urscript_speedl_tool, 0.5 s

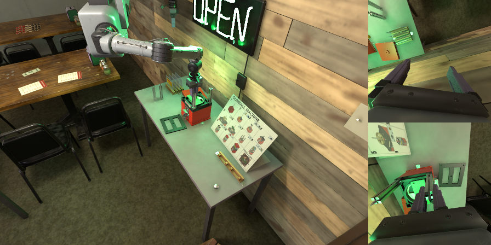R 64 846 1139, 0 100 0, -87 0 -49, 19. L -89 642 1840, 0 100 0, -5 0 100, 94. Base. Camera 1854, 0 70 72, 100 0 0

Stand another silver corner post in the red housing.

speedl(in_tool([0.000, 0.000, 0.022, 0.00, 0.00, 0.00]), a=5) # right
rq_move(254) # right
speedl(in_tool([0.000, 0.000, 0.000, 0.00, 0.00, 0.00]), a=5) # left
rq_move(0) # left
set_base([0.000, 0.000, 0.000])
